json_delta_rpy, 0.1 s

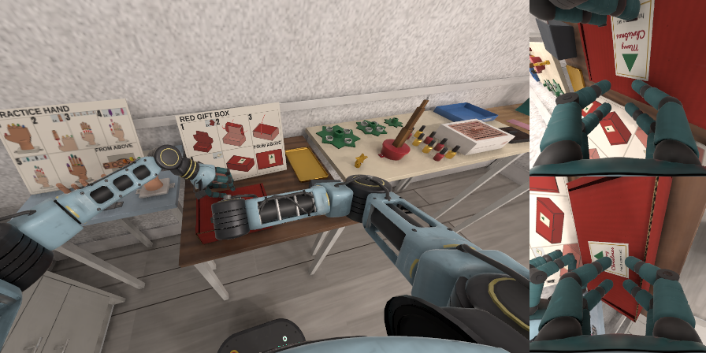R 449 -5 106, 58 -1 -82, -82 -1 -58, 16, tips 19 -15 131, 19 17 132, -19 15 131, -19 -15 131. L 558 1 115, 5 -65 -76, 5 76 -64, 27, tips 18 26 133, 19 -17 131, -19 -17 131, -19 18 132. Base. Head -15 46. Camera 132 -21 586, 67 -18 -72, -26 -97 0

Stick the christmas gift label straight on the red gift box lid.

{"right": {"position": {"x": 5.8, "y": 0.8, "z": 1.2}, "rotation": {"roll": 0.2, "pitch": 4.0, "yaw": 0.0}, "grip": 0.13}, "left": {"position": {"x": -0.2, "y": 20.1, "z": 8.3}, "rotation": {"roll": 0.2, "pitch": 0.0, "yaw": 0.1}, "grip": 0.19, "thumb": {"thumb_x": 0.0, "thumb_y": -4.9, "thumb_z": -1.0}}}
